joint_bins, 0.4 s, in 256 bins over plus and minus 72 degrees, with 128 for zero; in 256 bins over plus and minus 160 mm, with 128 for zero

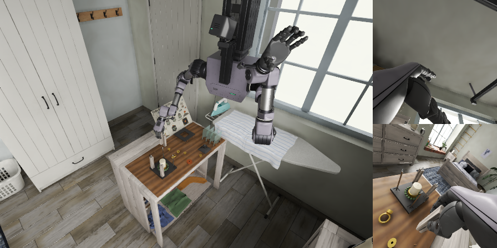R joints -47 42 106 23 -19 14, 230 -448 204, -1 -1 -100, 99 13 -1, 16, tips 14 31 124, 22 62 125, 5 62 125, -12 42 56, -27 39 53. L joints 65 18 125 150 55 -150, 512 331 1126, 86 44 25, 36 -18 -91, 96, tips 15 12 123, 26 -105 124, 5 -106 125, -16 -106 122, -40 -102 103. Torso joints 760. Base. Camera 1195 435 1322, -67 -43 -61, -55 84 0

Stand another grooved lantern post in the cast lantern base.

147 131 149 178 86 51 4 128 128 128 128 128 128 128 128 128 128 129 128 128 129 127 128 128 128 128 128 128 255 128 128 128 128 128 128 128 128 128 128 128 128 128 128 128 128 128 128 128
